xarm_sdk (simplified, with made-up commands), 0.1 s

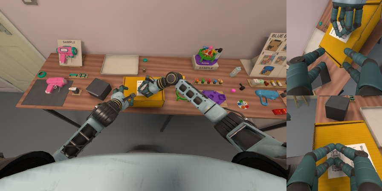R 496 10 116, 11 74 -67, 99 -12 3, 0, tips 19 -5 131, 19 9 130, -19 6 130, -19 -7 130. L 424 89 188, 74 -19 -65, -65 -47 -60, 40, tips 18 28 131, 19 -28 131, -19 -28 131, -19 28 131. Base. Head 0 60. Camera 119 0 710, 50 0 -87, 0 -100 0
right.set_servo_cartesian([496.1, 10.2, 116.4, 177.4, -48.0, 84.9])
right.set_gripper_position(0)
right.move_thumb(18.8, -4.5, 130.6)
right.move_index(18.6, 8.7, 130.5)
right.move_middle(-18.6, 6.4, 130.0)
right.move_ring(-18.6, -7.2, 129.8)
left.set_servo_cartesian([424.3, 89.4, 188.1, -137.2, -28.1, -77.6])
left.set_gripper_position(302)
left.move_thumb(18.5, 28.3, 131.2)
left.move_index(18.6, -27.6, 130.8)
left.move_middle(-18.6, -27.7, 130.8)
left.move_ring(-18.6, 28.1, 131.0)
base.move(0.0, 0.0, 0.0)
head.move(0.1, 59.9)

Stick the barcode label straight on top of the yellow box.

right.set_servo_cartesian([494.6, 10.4, 113.2, 177.6, -48.0, 84.9])
right.move_thumb(18.8, -3.1, 129.9)
right.move_index(18.6, 5.8, 129.6)
right.move_middle(-18.6, 4.1, 128.8)
right.move_ring(-18.6, -5.2, 129.4)
left.set_servo_cartesian([424.5, 90.0, 187.4, -137.2, -28.0, -77.6])
left.set_gripper_position(303)
left.move_thumb(18.5, 28.6, 131.1)
left.move_index(18.6, -27.6, 130.7)
left.move_middle(-18.6, -27.8, 130.8)
left.move_ring(-18.6, 28.3, 130.9)
base.move(0.1, 0.2, 0.0)
